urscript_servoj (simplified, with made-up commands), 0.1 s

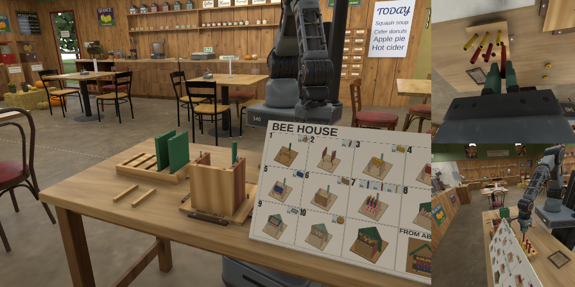R joints -38 31 110 0 39 21, 402 264 186, 0 0 -100, 28 -96 0, 12. Torso joints 578. Base. Camera 1210 562 468, -74 -59 -33, -62 78 -3
servoj([-0.6560, 0.5356, 1.9235, 0.0057, 0.6789, 0.3718])
rq_move(222)
set_torso([0.578])
set_base([0.000, 0.000, 0.0000])

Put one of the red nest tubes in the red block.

servoj([-0.5888, 0.4797, 1.9317, 0.0060, 0.7274, 0.1563])
rq_move(228)
set_base([0.000, 0.000, 0.0002])
